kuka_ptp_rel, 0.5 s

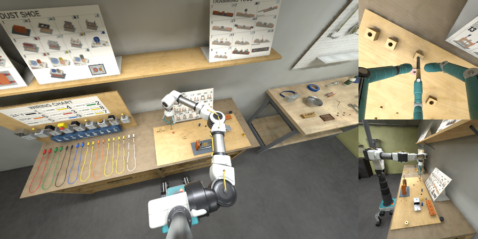R joints 89 23 -91 67 -91 88 -43, 628 -61 140, 0 0 -100, -6 -100 0, 24, tips 0 -19 199, 16 9 199, -16 9 199. Torso joints 432. Base. Camera 53 -21 1084, 53 -11 -84, -21 -98 0

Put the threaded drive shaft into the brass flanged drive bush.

PTP_REL {A1 -1.37, A2 -0.20, A3 -0.43, A4 -0.49, A5 -0.76, A6 -1.40, A7 -0.21}
GRIP(24.9)
